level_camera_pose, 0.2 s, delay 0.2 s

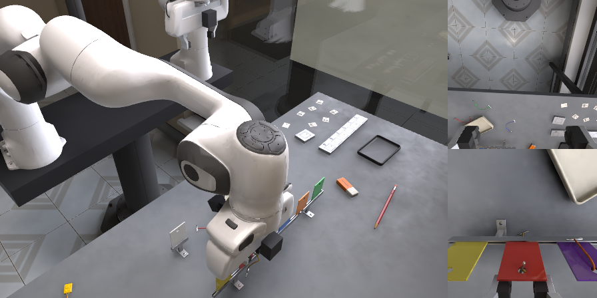R 53 569 364, 1 100 -1, 71 0 71, 20. L -68 364 896, 0 100 0, 66 0 75, 80. Camera 1458, 0 65 76, 100 0 0
R513642341501600499571500571020 L483591474500600500566500575080

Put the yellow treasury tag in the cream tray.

R513644341501600499571500571020
